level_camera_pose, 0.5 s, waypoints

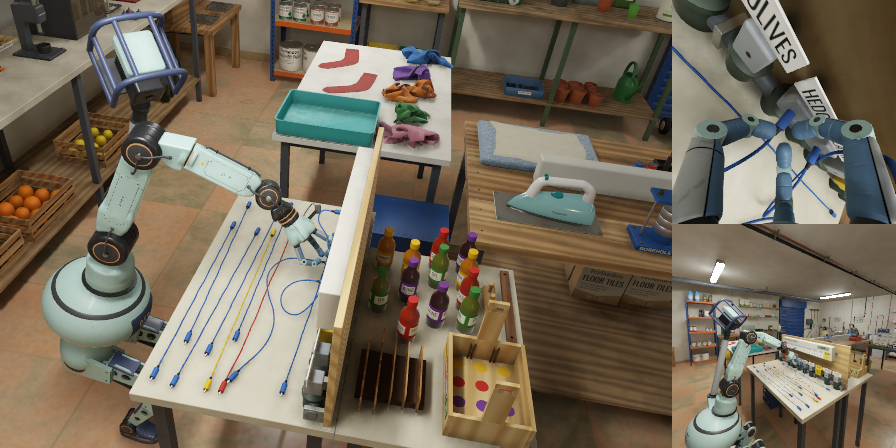R 47 1069 1254, 67 72 -17, 13 -35 -93, 20, tips 0 -18 133, 16 9 132, -16 9 133. Base. Camera 1165, 5 60 80, 100 -8 0
R512767563567572483513465407020t500500500i500500500m500500500 B500500500

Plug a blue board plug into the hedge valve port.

R492745568567572483513465407020
